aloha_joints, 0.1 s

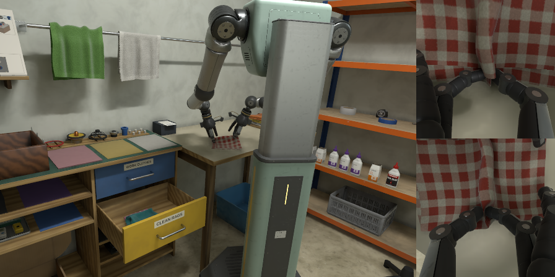R joints 17 -2 -19 72 -46 -65 71, 539 15 814, 17 32 -93, 98 -12 14, 0, tips 0 -12 144, 23 78 145, 0 7 144, -23 77 145. L joints 29 5 -1 45 -63 -64 48, 562 139 776, -3 -32 -95, -99 16 -2, 3, tips 0 15 141, 23 -89 140, 0 -6 140, -23 -94 136. Torso joints 888. Base. Camera -1056 489 1286, 94 -18 -29, -17 -98 6
[0.512, 0.086, -0.012, 0.794, -1.094, -1.110, 0.846, 0.03, 0.000, 0.015, 0.141, 0.023, -0.089, 0.140, 0.000, -0.006, 0.140, -0.023, -0.094, 0.136, 0.289, -0.029, -0.326, 1.254, -0.810, -1.133, 1.233, 0.00, 0.000, -0.012, 0.144, 0.023, 0.078, 0.145, 0.000, 0.007, 0.144, -0.023, 0.077, 0.145, 0.888, 0.000, 0.000, 0.000]

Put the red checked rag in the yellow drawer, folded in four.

[0.500, 0.087, -0.011, 0.811, -1.098, -1.109, 0.851, 0.20, 0.000, 0.023, 0.144, 0.023, -0.098, 0.133, 0.000, -0.021, 0.146, -0.023, -0.102, 0.130, 0.290, -0.029, -0.326, 1.253, -0.809, -1.133, 1.233, 0.00, 0.000, -0.007, 0.142, 0.023, 0.078, 0.145, 0.000, 0.000, 0.142, -0.023, 0.078, 0.145, 0.888, 0.000, 0.000, 0.000]
